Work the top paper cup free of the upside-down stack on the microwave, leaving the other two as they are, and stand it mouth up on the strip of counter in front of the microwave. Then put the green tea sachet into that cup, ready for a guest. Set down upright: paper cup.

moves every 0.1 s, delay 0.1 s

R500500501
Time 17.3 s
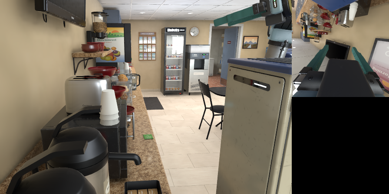C514 R554486403431523569431507428080e630475443

R496502502498501501500
R491505503495501502500
R480512506490502503500
R469520510485504505500
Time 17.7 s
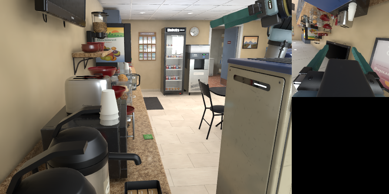C514 R551487404432526568430501429080e629475443

R458528512480506507500
R453532512476506508500
R451533513474505509500
R452533514473505510500
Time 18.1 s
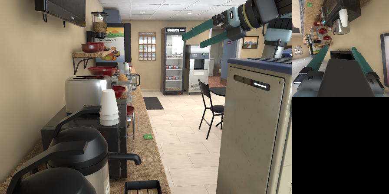C514 R532500409434539564425472440080e625474444

R452533515472504510500
R452533515471504510500
R455531516471504510500
R456529517471503510500
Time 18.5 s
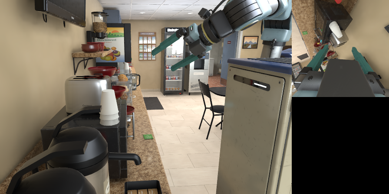C514 R511515416431552550429439465080e623474444

R459527517471502510500
R462526518471501509500
R466523518470500509500
R469521519470500509500
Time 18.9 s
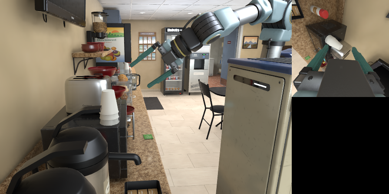C514 R494527425424558529439421498080e622474445

R472519519471499509500
R475518519471498509500
R479515518471498510500
R483512519471498511500
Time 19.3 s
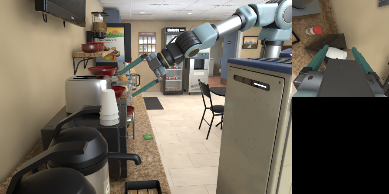C514 R482536433416554503450420534080e621474446

R487510520471498511500
R489508521471498511500
R491507521472498512500
R494505523472499513500
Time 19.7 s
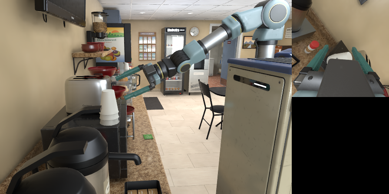C514 R477541442408535482462434565080e615473449

R497505524472499513500
R499505525472499513500
R500506524472500513500
R500508523472499512500
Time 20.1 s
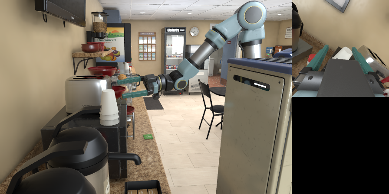C514 R476544453404505473473461588080e601474458

R500509522473498511500
R500509519475498510500
R500507513481498507500
R500505507487498505500
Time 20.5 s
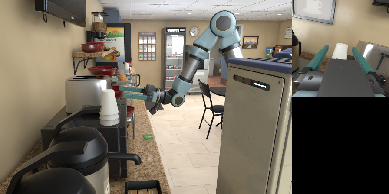C514 R476548462406480474475493596080e581481473

R501502504493498503500
hold
hold
hold
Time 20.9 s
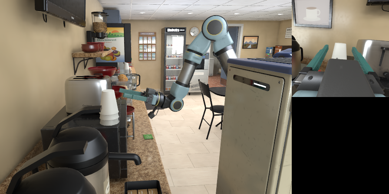C514 R476549464407474474473500596080e575485478

hold
hold
R500499499
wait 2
R500499500500500500497
R497499499500500500496
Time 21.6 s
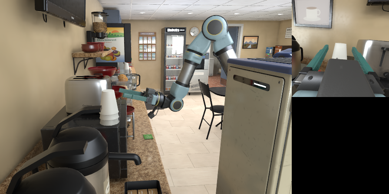C514 R476549463407474474473500596080e575485478

R492500497
R485501495500501500497
R478501494
R475501493
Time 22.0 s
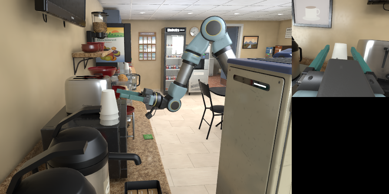C514 R472549462407474474473500596073e573486478

R475503492500500500497
R478502493
R482502495
R489500497
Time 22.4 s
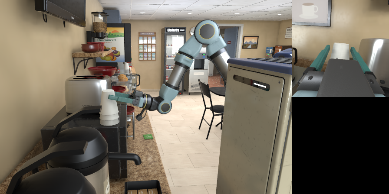C514 R461551459407474474474500596070e566489479

R494500498
R498499499
hold
hold
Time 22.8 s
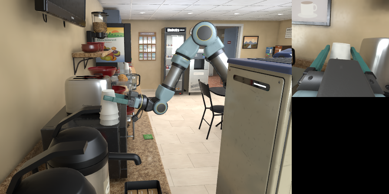C514 R457551459407474474474500596070e564491479

R501499500500500500497
R501499500500500500496
hold
R501499500500500500497
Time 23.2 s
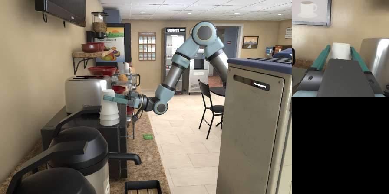C514 R457551458407474474474500596066e564491479

hold
R500499500500500500497
hold
R501500500500500500497
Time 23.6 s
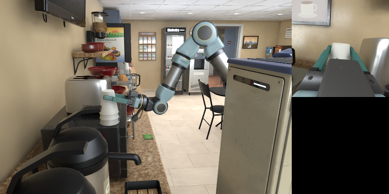C514 R457551458407474474474500596060e564490479

hold
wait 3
R501499501
hold
R501497500
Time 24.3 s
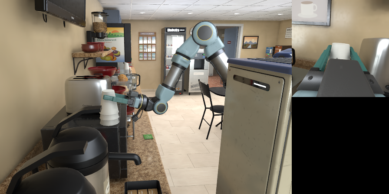C514 R457551459407474474474500596058e564490479

hold
R500497500
hold
hold
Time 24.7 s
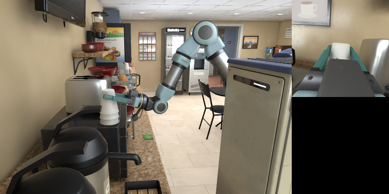C514 R457550459407474474474500596058e565490479

R501499500
hold
hold
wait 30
R501498500
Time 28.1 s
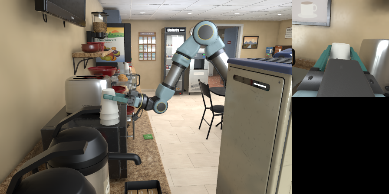C514 R457550459407474474474500596058e565490479

hold
hold
hold
hold
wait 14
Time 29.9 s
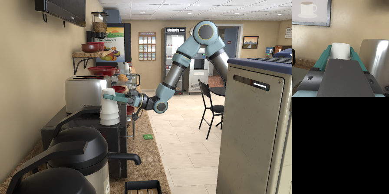C514 R457550459407474474474500596058e565490479

hold
hold
hold
hold
hold
R501499501
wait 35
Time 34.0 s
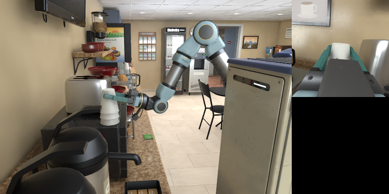C514 R457550459407474474474500596058e565490479

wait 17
R501498500
hold
hold
hold
hold
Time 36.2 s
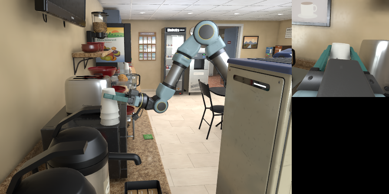C514 R458549459407474474474500596058e566490479

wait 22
R500499500
hold
hold
hold
hold
hold
hold
hold
hold
hold
hold
hold
hold
hold
hold
hold
R501499500
hold
hold
hold
hold
hold
hold
hold
hold
hold
hold
hold
hold
hold
hold
hold
hold
hold
hold
hold
hold
hold
R501500500
R501501500
R500502500
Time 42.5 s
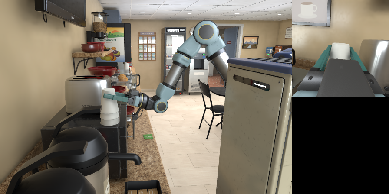C514 R458549459407474474474500596058e566490479

R500502500500500500506
R500502500
hold
R501499500
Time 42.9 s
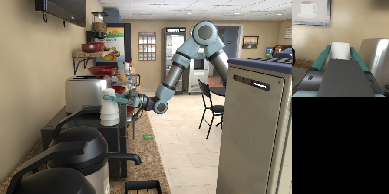C514 R457551459407474474474500596064e565490479

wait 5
R500499499
R500498499500500500497
R500497500
R501496500500500500497
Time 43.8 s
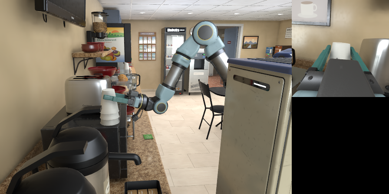C514 R457550458407474474474500596061e565490479

R501496500
R501496500
R501495500
R501495500
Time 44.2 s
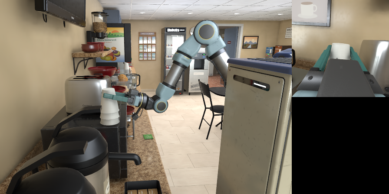C514 R457549459407474474474500596059e566489478

R500496500
R500496500
hold
R501498500
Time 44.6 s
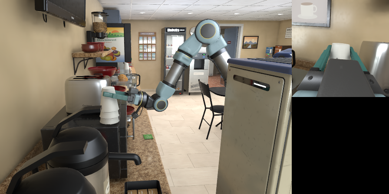C514 R457547459407474474474500596059e567488478

hold
hold
R501501500
R501502500
R500503500
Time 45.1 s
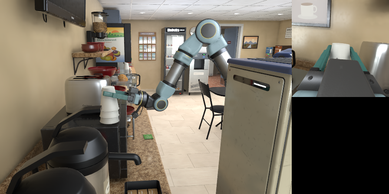C514 R457547459407474474474500596059e567488478

R500504500
R501504500
R501503500500500500505
hold
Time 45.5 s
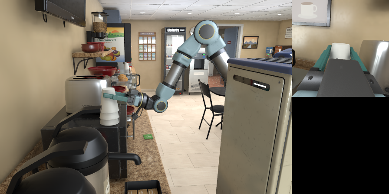C514 R457549458407474474474500596059e566489478

hold
hold
R501500500
hold
R500501500
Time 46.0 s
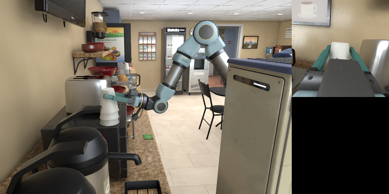C514 R457550458407474474474500596064e565490479

R500501500500500500497
hold
R501499500500500500497
hold
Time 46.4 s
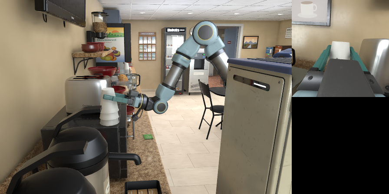C514 R457550458407474474474500596061e565490479

hold
R501499500500500500496
R501499500500500500509
R500499500500500500497
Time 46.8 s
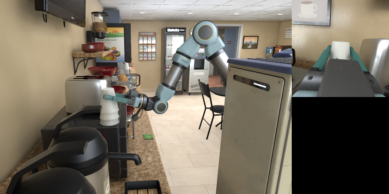C514 R457550458407474474474500596059e565490479

R500499500500500500496
R501498500500500500509
R501496500
R501495500
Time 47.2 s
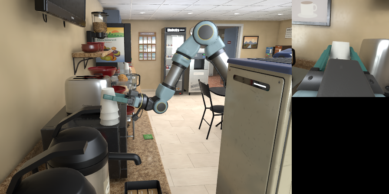C514 R457550458407475474474500596058e565490479

R500495500
hold
hold
hold
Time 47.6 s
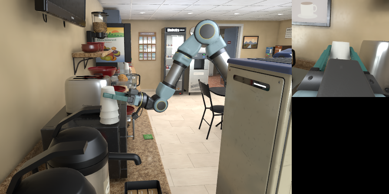C514 R457548458407475474474500596058e566489478

R501501500
R501502500
R501503500
R501504500
R501504500
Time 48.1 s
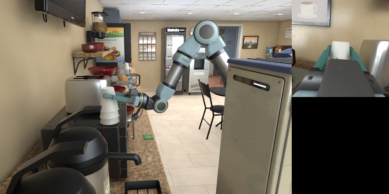C514 R457549458407475474474500596058e566490478

R500503500500500501510
R500502500500500500507
hold
hold
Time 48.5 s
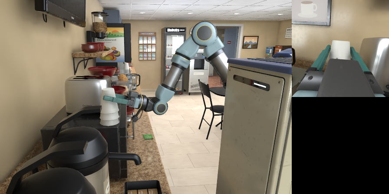C514 R457551458407474474474500596065e564491479

hold
hold
R501497500
R501496500
R501495500
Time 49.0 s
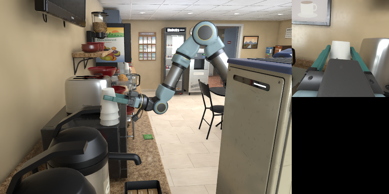C514 R457550458407474474474500596065e565490479

R500495500500500500497
R500496500
R501496500
R501496500500500500497
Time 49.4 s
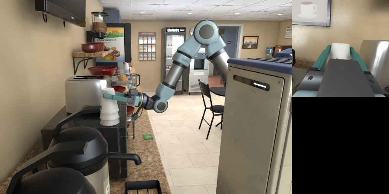C514 R457549458407474474474500596062e566489478

R501495500
R501495500500500500497
R501495500
R500496500
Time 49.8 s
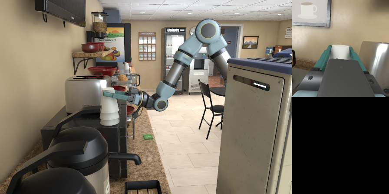C514 R457547458407475474474500596057e567488478

R500496500
R501497500
hold
hold
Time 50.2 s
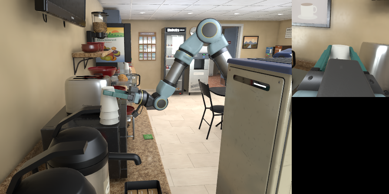C514 R457546459407475474474500596057e568488477

hold
hold
hold
hold
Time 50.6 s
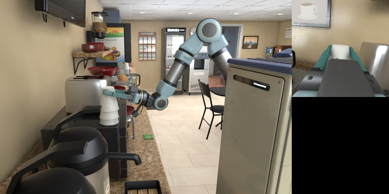C514 R457546458407475474474500596057e568488477

hold
R500500500
R500501500
R501502500
R501503501
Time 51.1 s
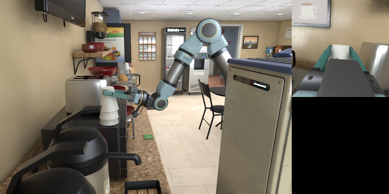C514 R457546458407474474474500596057e568488477

R501503501
R501503501500500500506
hold
R500500500
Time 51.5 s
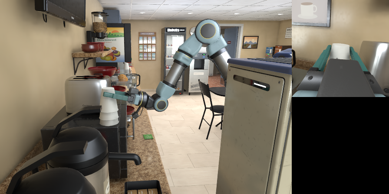C514 R457548459407475474474500596063e567489478

hold
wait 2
R501500500
R501501500
R501502500
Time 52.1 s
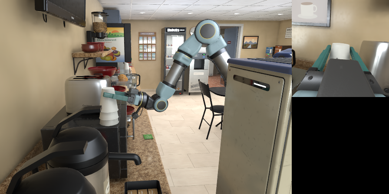C514 R457548459407475474474500596063e567489478

R501502499
hold
R500500500
R500500500500500500497
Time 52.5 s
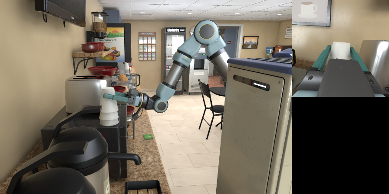C514 R457549458407475474474500596063e566489478

hold
hold
R501499501500500500497
hold
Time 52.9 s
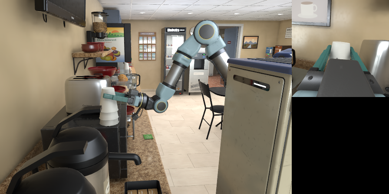C514 R457549458407475474474500596059e566489478

hold
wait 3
R500499500500500501496
R500499500500500501509
R501498500
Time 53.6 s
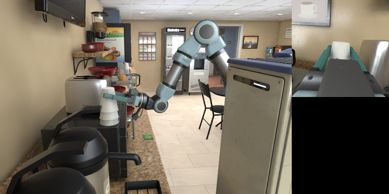C514 R457549458407474474474500596058e566489478

R501496500500500500497
R501495500500500500509
R501495500
R501497500500500500497
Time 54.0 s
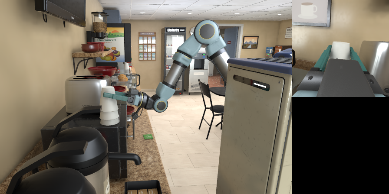C514 R457548458407474474474500596057e566489478

R501499500500500500496
R500499500500500500509
hold
hold
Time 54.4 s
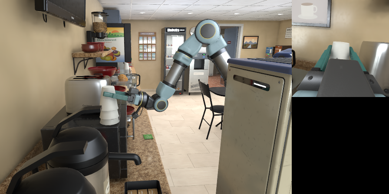C514 R457547459407474474474500596055e567489478

hold
R501499500500500500497
R501499500500500500509
hold
